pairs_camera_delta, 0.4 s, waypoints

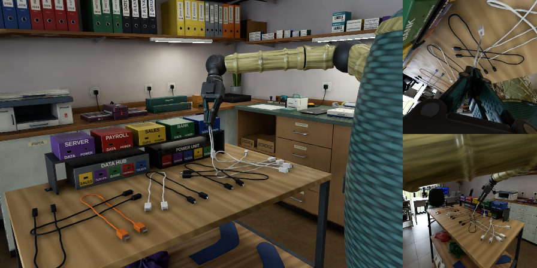R 29 -49 1129, -13 95 -28, 95 5 -30, 3. Base. Camera 398, -2 -97 -23

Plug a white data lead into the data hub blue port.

position x=+14 y=+49 z=-1 rotation rx=+7.2 ry=-7.7 rz=-3.9 grip=-3 | base forward=+0 left=+0 turn_left=+0.0
